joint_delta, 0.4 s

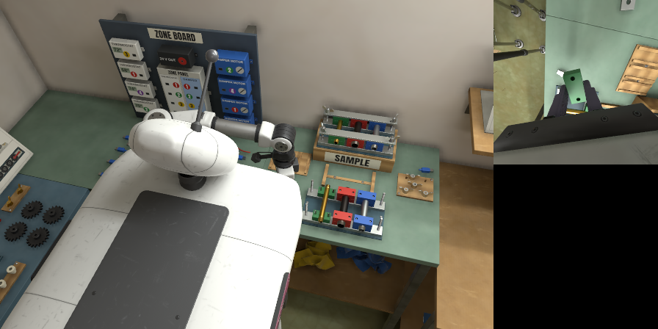R joints -55 106 79 140 72 85 -20, 523 -94 976, 0 0 -100, 92 40 0, 30. Torso joints 638. Base. Camera -246 -286 2034, 60 24 -76, 29 -95 -8

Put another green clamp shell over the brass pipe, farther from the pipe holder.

R701514511450496499519470
